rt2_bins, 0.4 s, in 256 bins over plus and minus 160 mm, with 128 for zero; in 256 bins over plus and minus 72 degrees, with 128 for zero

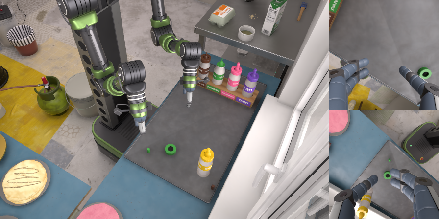R 463 -360 263, 0 0 -100, -77 64 0, 24, tips 0 -21 145, 12 20 146, -12 20 147. L 484 -56 154, -2 1 -100, 60 -80 -2, 61, tips 0 39 145, 12 -39 146, -12 -39 146. Base. Camera 885 -777 1137, -36 49 -79, 81 59 -1

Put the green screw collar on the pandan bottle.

0 128 128 128 128 128 128 207 128 128 128 128 128 128 128 128 128 145 57 100 128 128 115 131 128 128 128 128 128 128 128 128 128 128 128 128
